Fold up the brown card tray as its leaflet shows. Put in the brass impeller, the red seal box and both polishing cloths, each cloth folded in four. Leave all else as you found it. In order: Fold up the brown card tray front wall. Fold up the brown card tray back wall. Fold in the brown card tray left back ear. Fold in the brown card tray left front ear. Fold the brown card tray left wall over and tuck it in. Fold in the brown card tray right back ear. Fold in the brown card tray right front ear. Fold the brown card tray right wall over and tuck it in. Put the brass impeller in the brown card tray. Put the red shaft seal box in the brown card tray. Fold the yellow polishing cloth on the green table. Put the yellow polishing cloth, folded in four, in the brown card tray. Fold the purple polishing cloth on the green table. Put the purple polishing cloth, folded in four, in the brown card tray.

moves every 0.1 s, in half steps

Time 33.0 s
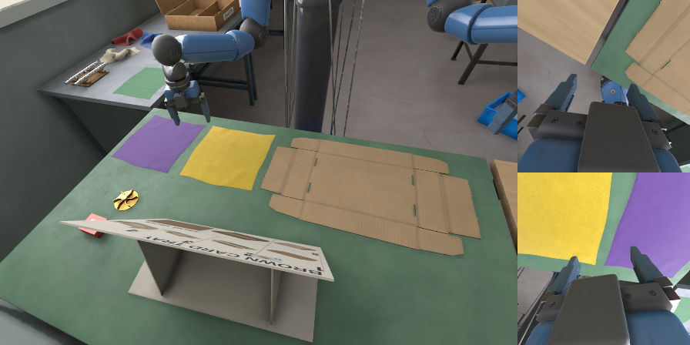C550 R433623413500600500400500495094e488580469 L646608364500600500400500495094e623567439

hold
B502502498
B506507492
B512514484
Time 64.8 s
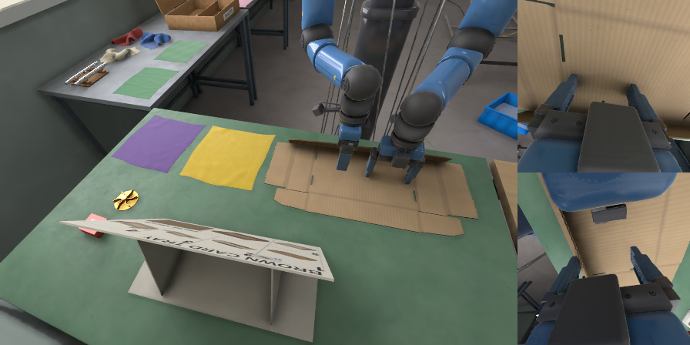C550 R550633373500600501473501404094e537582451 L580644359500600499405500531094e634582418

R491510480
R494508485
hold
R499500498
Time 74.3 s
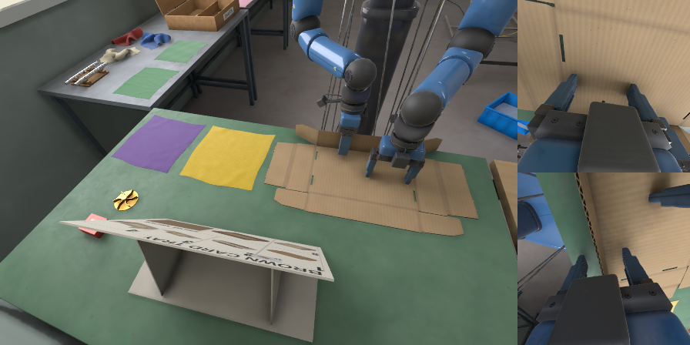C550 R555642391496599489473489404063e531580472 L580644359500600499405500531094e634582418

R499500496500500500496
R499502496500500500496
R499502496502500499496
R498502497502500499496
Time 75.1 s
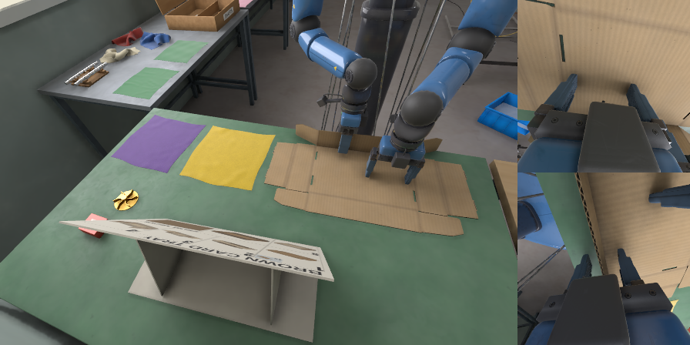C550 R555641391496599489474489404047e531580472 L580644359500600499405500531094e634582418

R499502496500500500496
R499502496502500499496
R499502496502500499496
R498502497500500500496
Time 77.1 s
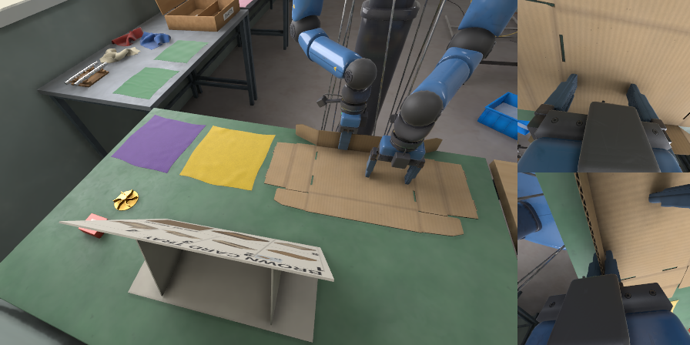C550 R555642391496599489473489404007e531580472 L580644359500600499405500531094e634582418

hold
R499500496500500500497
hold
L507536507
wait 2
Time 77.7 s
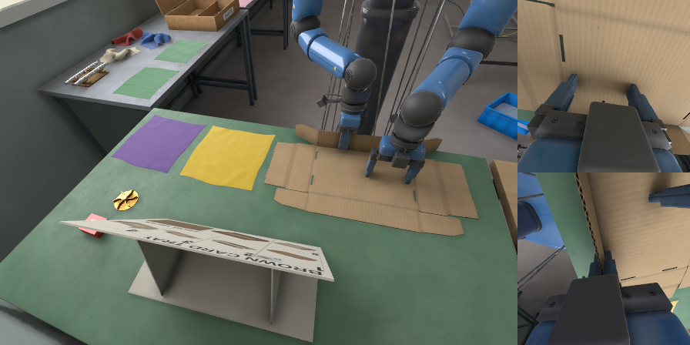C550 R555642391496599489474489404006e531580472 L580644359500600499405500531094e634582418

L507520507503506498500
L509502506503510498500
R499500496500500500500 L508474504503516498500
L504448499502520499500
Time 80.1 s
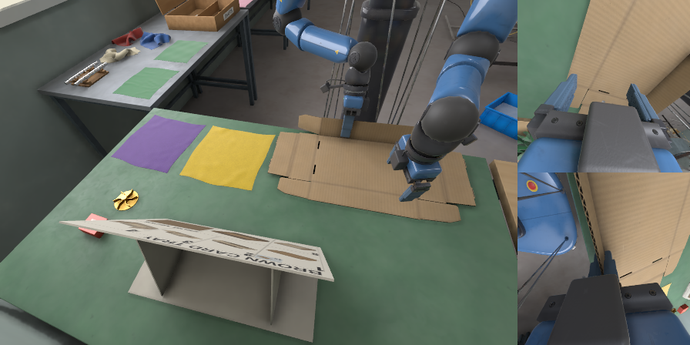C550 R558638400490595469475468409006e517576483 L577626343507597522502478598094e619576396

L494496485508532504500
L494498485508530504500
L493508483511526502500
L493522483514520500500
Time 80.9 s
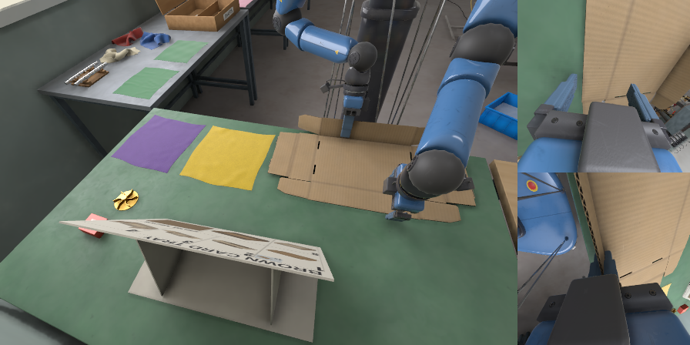C550 R558638400490595469475468409006e517576483 L574637337515591539525458587094e610565379

L499516498
hold
L501502502
hold
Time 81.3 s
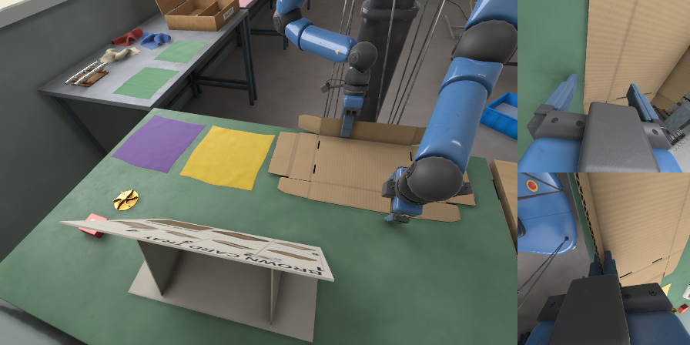C550 R559638401490595469475468409006e517576483 L574638336515590541525457587094e608563376

hold
hold
R501500502
R501500504
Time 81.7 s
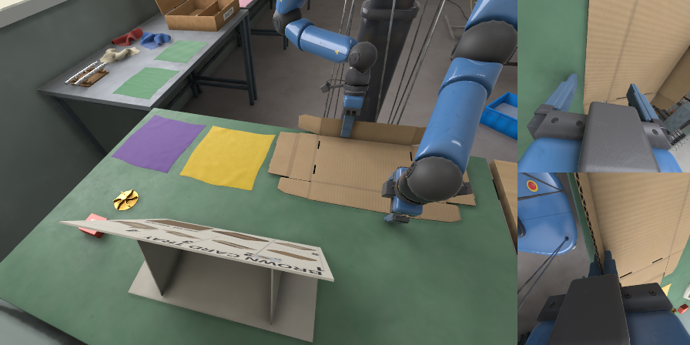C550 R559638401490595469475468409006e517576483 L574638336515590541525457587094e608563377

hold
hold
hold
R500492500496500501500
R500484500492500503500
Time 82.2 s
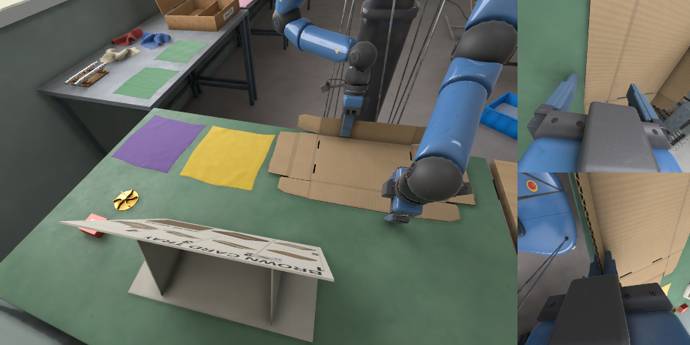C550 R559638401490594468475467409006e516575483 L574638336515590541525457587094e608563377

R501480502491500501500
R500480500491500501500
R500482500492500503500
R502484499492500503500
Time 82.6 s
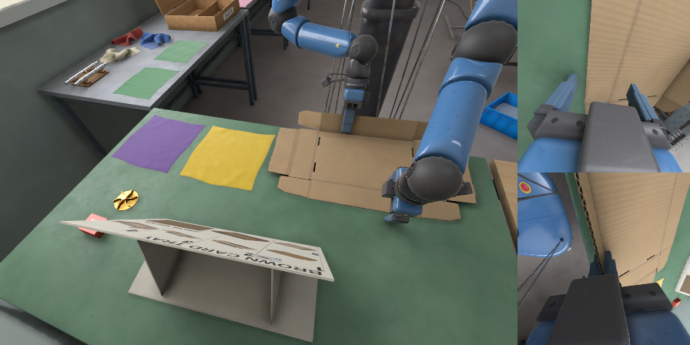C550 R559634401489592462475461411006e513575484 L574638336515590541525457587094e608563377

R500490500494500502500
R500496500
hold
hold
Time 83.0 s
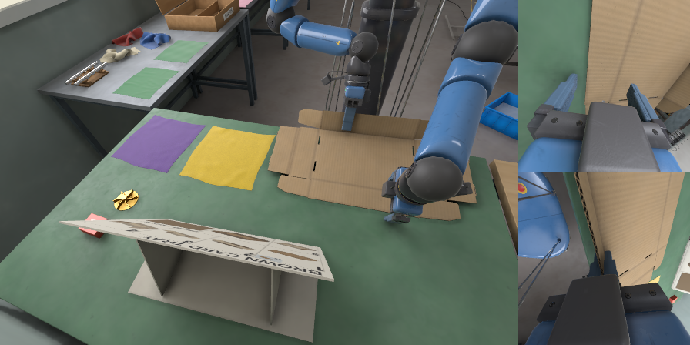C550 R559632401488591460476458413006e512574483 L574638336515590541525457587094e608563377

R502502503502500499500 L502500503
R504504509506500498500 L503498508
R506508515509502496500 L505494514501502502500
R507510517511502495500 L507492517499502503500
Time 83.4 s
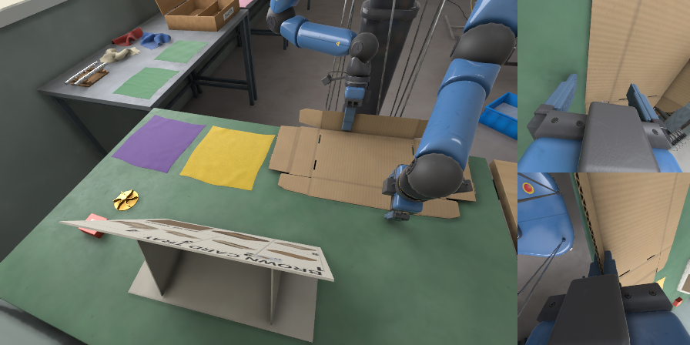C550 R559634403489593465474463411006e512574483 L575637338514590541526457586094e609565379

R507510522514502495500 L508494519
R507510522514504495500 L506496520501502502500
R507512522514504495500 L506498520
R507512522514502495500 L508502519
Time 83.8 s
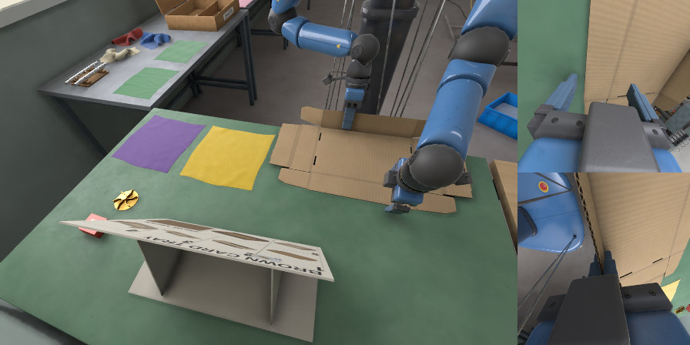C550 R561636408492596475471474408006e513575483 L576637343514590541527457586094e612568383

R506514520514502495500 L508502519500502500500
R506516520513502494500 L508502519
R508516519513502494500 L506502520
R508516519514504495500 L506502520501502502500
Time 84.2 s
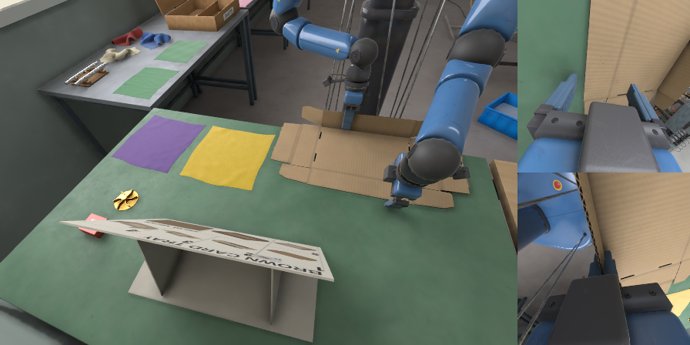C550 R562640412495599485469484406006e515575483 L578637347514590540528457586094e614571387

R506512515511502495500 L506500515
R503508512507502496500 L505500511
R502504506
R501502502502500499538
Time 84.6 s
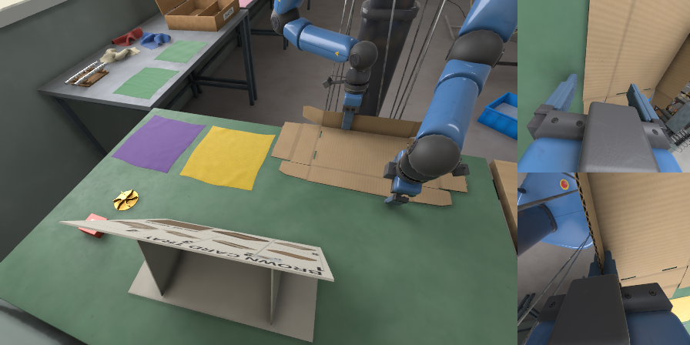C550 R563641414496599489467488406006e515575483 L579637349514590541529457585094e616572390

hold
hold
R500500500500500500500
hold
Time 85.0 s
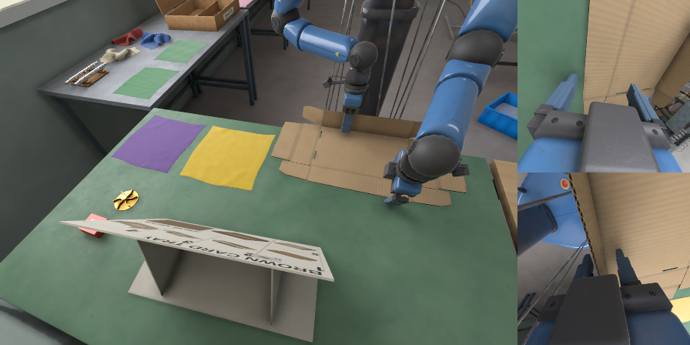C550 R563642414496599490468489406044e516576483 L579637349514590541529457585094e616572390

hold
hold
hold
R500486500
R501470502502500499500
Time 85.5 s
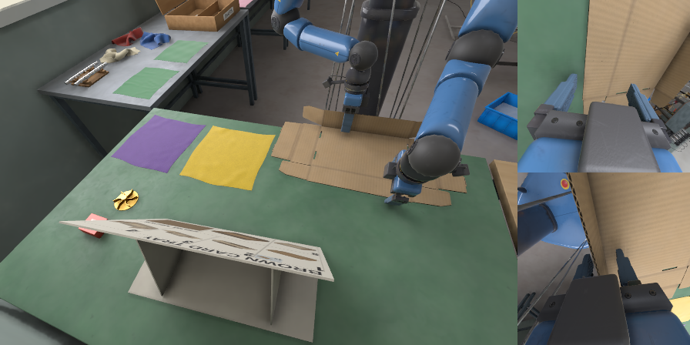C550 R563641414496599490468489406044e516575483 L579637349514590541529457585094e616572390

R501456502503500498500
R500448500504500499519
R497444492506500498500
R493446483509500496534
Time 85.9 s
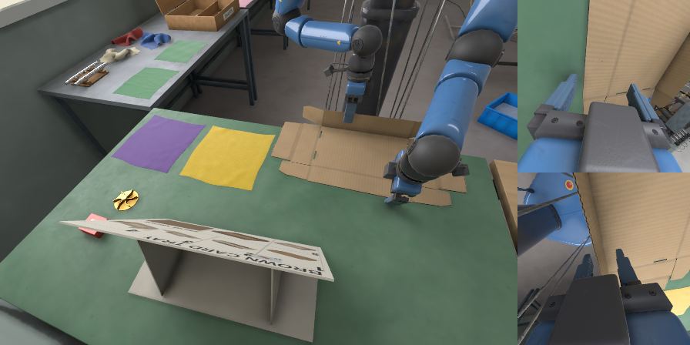C550 R563630414498600493468493406050e518576483 L579637349514590541529457585094e616572390

R487468463509500499500
R479490444507500500530
R476500436506500498500
R477508441506500498500
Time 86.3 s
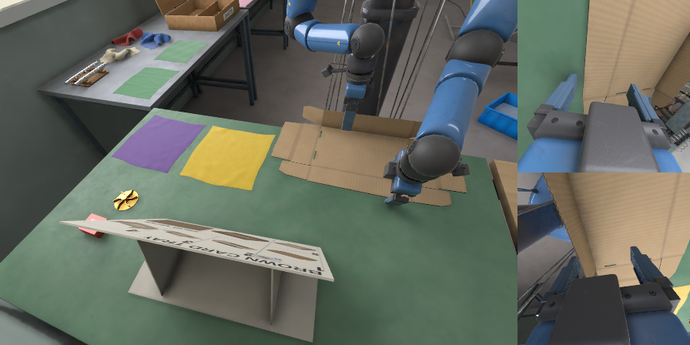C550 R559626403500600499467499405094e528579476 L579637349514590541529457585094e616572390

R486532461
R494556485
R499562498
R499556503
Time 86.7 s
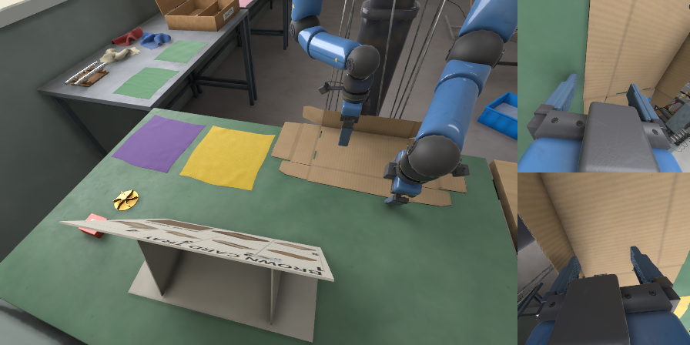C550 R557636398500600501467501405094e531580473 L579637349514590541529457585094e616572390

R501546502
R500534500
R500518500494500502500
R500504500489500502500
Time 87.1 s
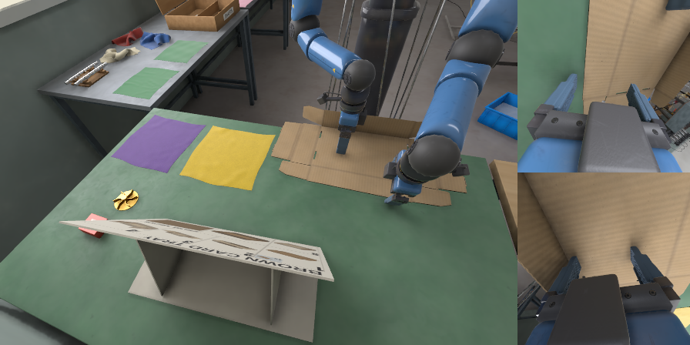C550 R557643398499600499468499405094e530580474 L579637349514590541529457585094e616572390

R500498500489500502500
R501500502488500503500
R501500502489500505500
R500500500492500503500
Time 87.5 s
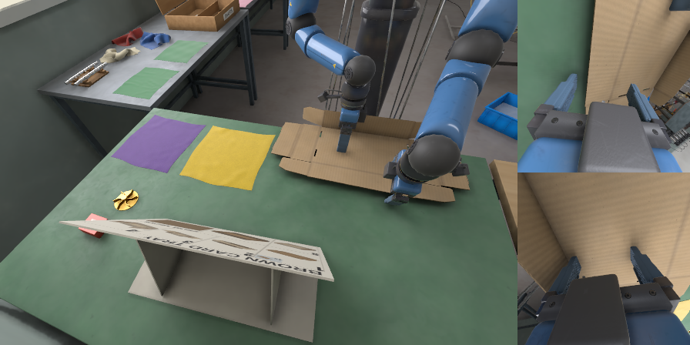C550 R557643398497600491468490406094e528579477 L579637349514590541529457585094e616572390

R500502500496500501500
hold
R500502500498500501500
hold
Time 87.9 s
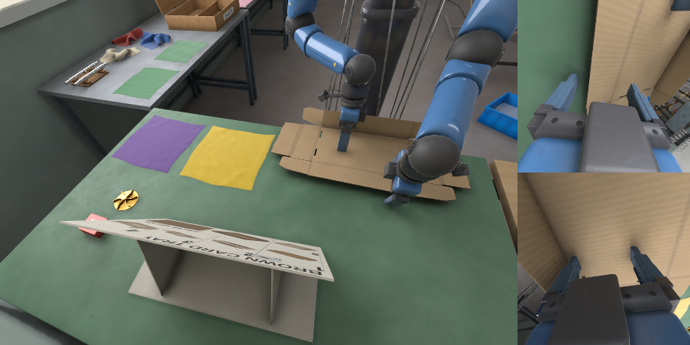C550 R557643398496599489468489406094e527579478 L579637349514590541529457585094e616572390

L501500502
L502502506
L503504512
L507504517
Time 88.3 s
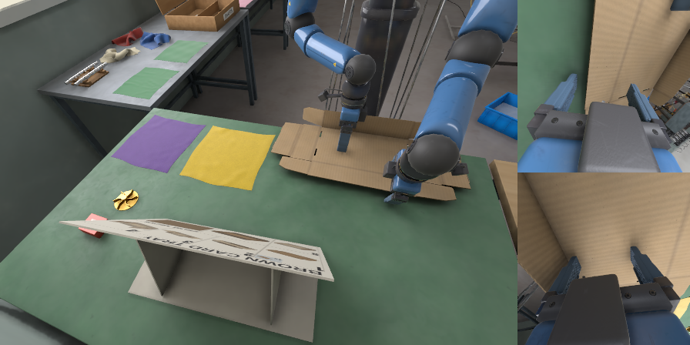C550 R557643398496599489468489406094e527579478 L579638350514590541529457585094e616573391

L508502519
L506500515
R500504500500500500500 L502500511
R500504500504500499500 L501500504
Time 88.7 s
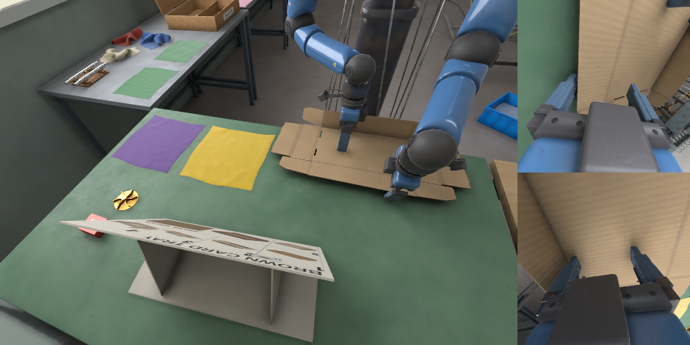C550 R557643398496599489468489406094e527579477 L580638353514590541529457586094e618575394

R500506500509500496500
R499506498511500495500
R499506498514500495500
R499504498518500495500
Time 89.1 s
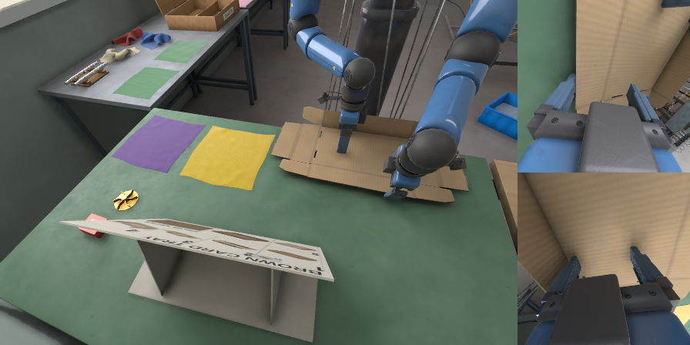C550 R557643398499600498468497405094e530580474 L580638354514590541529457585094e618575394

R499502498520502494500
R499502498514502495500
hold
hold
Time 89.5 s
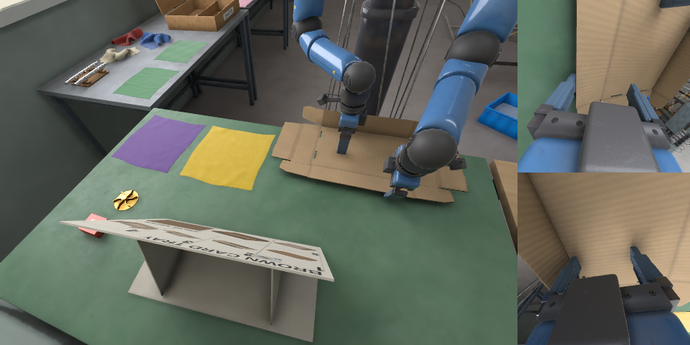C550 R557642398502600506468506406093e532581471 L580638354514590541529457585094e618575394

hold
R500512500
R500518500
R498520501
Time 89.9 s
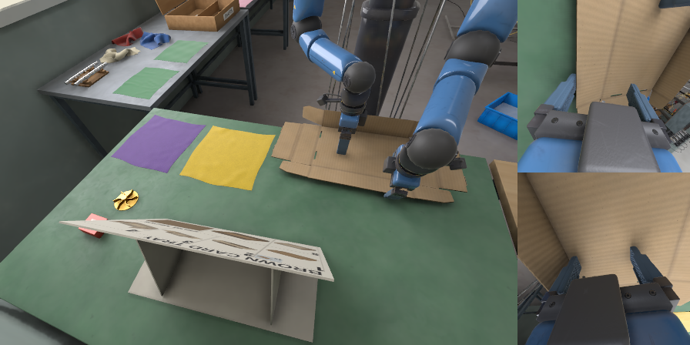C550 R557643398502600505468505406093e532581471 L580638354514590540529457586094e618575394

R498524501
R499526503
R499528503
hold
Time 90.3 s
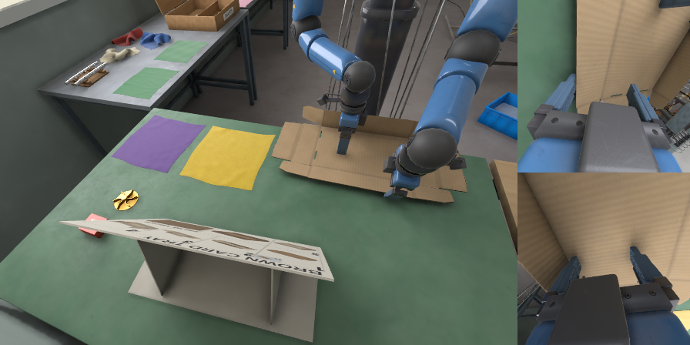C550 R557643398501600502468502405093e531580472 L580638354514591540529457586094e618575394

hold
R499528503 L502492503500500500500
R499530503 L503486508496500501500
L505484511492500503500
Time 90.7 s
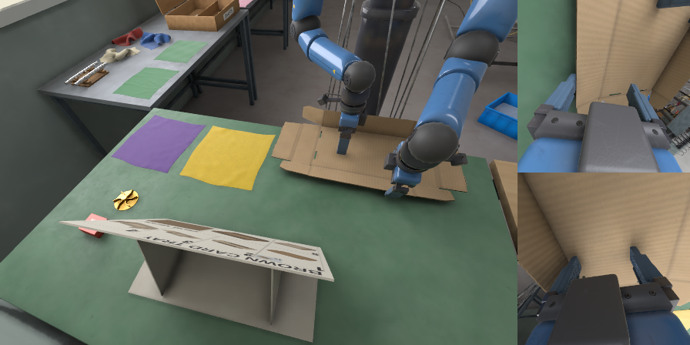C550 R557643398501600502467502405092e531580472 L580636354513592537529461587094e619575396

L506482515491500504500
R499530503 L506484520486500505500
L507486522483500504500
L510488525482500505500
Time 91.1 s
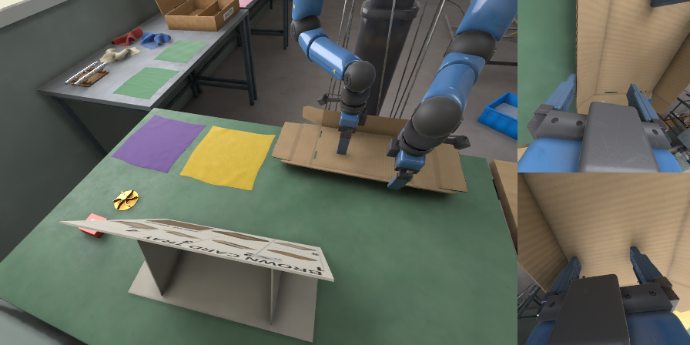C550 R557643398500600501467501405093e531580472 L582632358509597524531474592094e625579404

L511490527483500507500
L510494529483500507500
L510500529483500507500
L510502529485500506500
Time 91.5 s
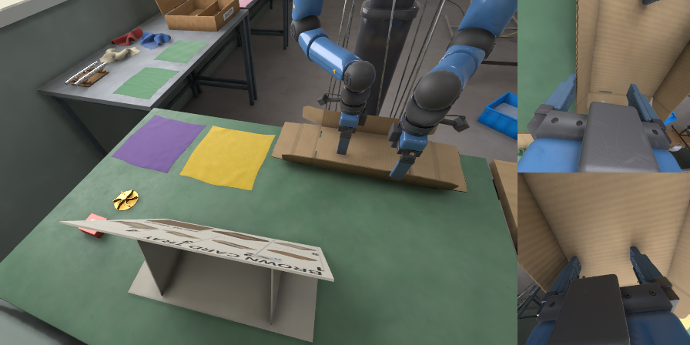C550 R557643398500600501467501405093e531580472 L583631364503600508532491594094e633581416

L512506528486500505500
L512506528489500502500
L512506528494500502500
L509506528
